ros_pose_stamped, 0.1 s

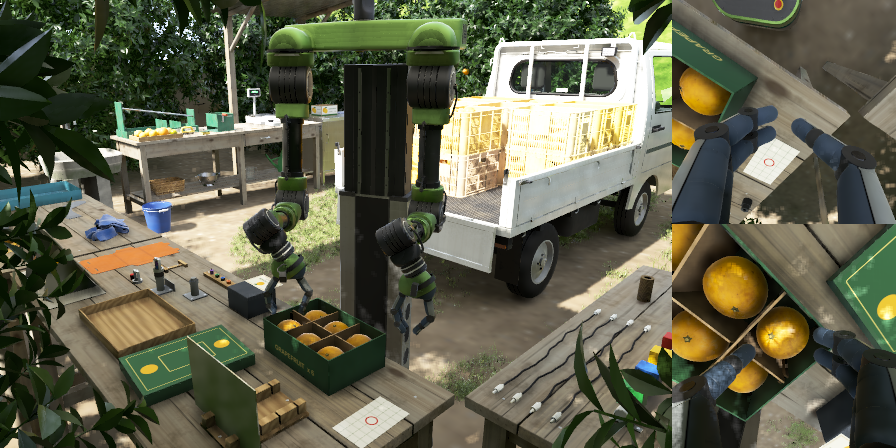R 439 -56 958, 7 -2 -100, 40 -91 4, 58, tips 0 -38 146, 12 37 147, -12 38 147. L 412 279 959, 4 -10 -99, -5 99 -11, 14, tips 0 16 145, 12 -15 147, -12 -15 147. Base. Camera 1524 578 1590, -87 -39 -30, -41 91 -1
right_pose: {position: {x: 0.4391, y: -0.0560, z: 0.9581}, orientation: {x: 0.978, y: 0.208, z: 0.032, w: 0.015}}
right_gripper: {position: 0.0576}
right_thumb: {thumb_x: 0.0000, thumb_y: -0.0376, thumb_z: 0.1457}
right_index: {index_x: 0.0115, index_y: 0.0368, index_z: 0.1471}
right_middle: {middle_x: -0.0115, middle_y: 0.0375, middle_z: 0.1470}
left_pose: {position: {x: 0.4121, y: 0.2786, z: 0.9585}, orientation: {x: -0.028, y: 0.998, z: -0.052, w: 0.020}}
left_gripper: {position: 0.0137}
left_thumb: {thumb_x: 0.0000, thumb_y: 0.0161, thumb_z: 0.1452}
left_index: {index_x: 0.0115, index_y: -0.0147, index_z: 0.1466}
left_middle: {middle_x: -0.0115, middle_y: -0.0148, middle_z: 0.1468}
base: {forward: 0.0000, left: 0.0000, turn_left: 0.000}

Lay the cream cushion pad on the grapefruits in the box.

right_pose: {position: {x: 0.4764, y: -0.0549, z: 0.9829}, orientation: {x: 0.947, y: 0.285, z: 0.145, w: 0.013}}
right_gripper: {position: 0.0361}
right_thumb: {thumb_x: 0.0000, thumb_y: -0.0257, thumb_z: 0.1457}
right_index: {index_x: 0.0115, index_y: 0.0248, index_z: 0.1471}
right_middle: {middle_x: -0.0115, middle_y: 0.0256, middle_z: 0.1470}
left_pose: {position: {x: 0.4540, y: 0.2798, z: 1.0001}, orientation: {x: -0.025, y: 0.995, z: -0.050, w: 0.083}}
left_gripper: {position: 0.0134}
left_thumb: {thumb_x: 0.0000, thumb_y: 0.0162, thumb_z: 0.1452}
left_index: {index_x: 0.0115, index_y: -0.0148, index_z: 0.1466}
left_middle: {middle_x: -0.0115, middle_y: -0.0149, middle_z: 0.1468}
base: {forward: 0.0001, left: 0.0001, turn_left: 0.000}
